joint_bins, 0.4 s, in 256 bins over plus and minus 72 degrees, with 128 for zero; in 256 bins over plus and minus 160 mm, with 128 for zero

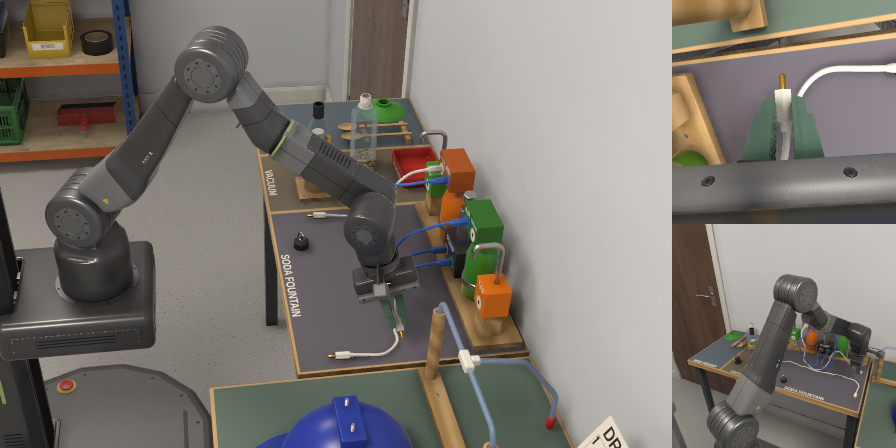R joints 22 45 74 4 44 71, 617 -280 78, 28 -5 -96, -95 8 -29, 12. Torso joints 356. Base. Camera 269 -1474 1209, 15 79 -60, 99 -16 3

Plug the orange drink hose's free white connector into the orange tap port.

125 129 125 131 119 68 1 128 128 128 128
